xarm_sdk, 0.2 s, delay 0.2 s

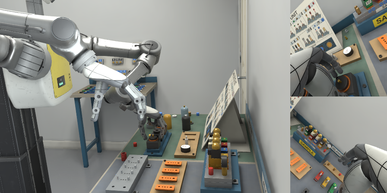R 422 -449 306, 0 0 -100, 100 0 0, 104, tips 9 -10 133, 25 112 135, 7 113 135, -11 113 131. L 475 -11 72, 4 2 -100, -99 -14 -4, 45, tips 13 -19 134, 26 -80 135, 6 -80 135, -11 -45 63. Base. Camera 570 -1200 535, -9 97 -24, 99 8 -8
right.set_servo_cartesian([422.3, -448.7, 306.1, -179.9, 0.0, 90.0])
right.set_gripper_position(850)
right.move_thumb(8.8, -10.0, 133.1)
right.move_index(24.9, 112.3, 134.9)
right.move_middle(6.5, 112.7, 135.3)
right.move_ring(-11.4, 113.1, 131.3)
left.set_servo_cartesian([475.4, -10.6, 72.0, -177.8, 1.1, -82.1])
left.set_gripper_position(369)
left.move_thumb(13.4, -19.0, 134.5)
left.move_index(26.1, -80.3, 135.1)
left.move_middle(6.4, -80.3, 135.3)
left.move_ring(-10.7, -44.9, 63.2)
base.move(0.0, 0.0, 0.0)

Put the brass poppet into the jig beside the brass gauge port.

right.set_servo_cartesian([422.4, -448.7, 306.1, -179.9, 0.0, 90.0])
left.set_servo_cartesian([476.1, -10.9, 94.1, -177.8, 1.0, -82.1])
left.set_gripper_position(375)
left.move_thumb(13.7, -19.3, 134.5)
left.move_index(26.1, -80.8, 135.0)
left.move_middle(6.4, -80.8, 135.3)
left.move_ring(-10.8, -43.7, 70.4)
base.move(-0.1, -0.1, 0.0)
